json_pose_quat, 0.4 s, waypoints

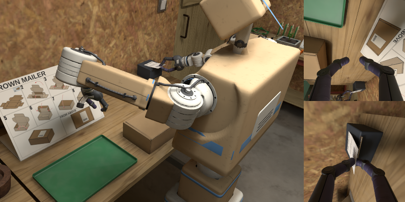R 622 -431 896, 88 24 -42, -41 -11 -91, 0, tips 0 -5 144, 0 5 145. L 497 162 929, 16 -40 -90, 96 29 4, 22, tips 0 19 146, 0 -19 146. Base. Camera -271 789 1603, 52 -67 -54, -76 -65 8
{"right": {"position": [0.622, -0.431, 0.896], "rotation": [0.428, -0.668, 0.514, -0.327], "gripper": 0.000, "thumb": [0.000, -0.005, 0.144], "index": [0.000, 0.005, 0.145]}, "left": {"position": [0.497, 0.162, 0.929], "rotation": [0.185, 0.585, 0.781, -0.115], "gripper": 0.022, "thumb": [0.000, 0.019, 0.146], "index": [0.000, -0.019, 0.146]}, "base": [0.000, 0.000, 0.000]}

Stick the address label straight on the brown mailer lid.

{"right": {"position": [0.594, -0.385, 0.951], "rotation": [0.428, -0.680, 0.504, -0.317], "thumb": [0.000, 0.022, 0.126], "index": [0.000, -0.034, 0.114]}, "left": {"index": [0.000, -0.019, 0.147]}}
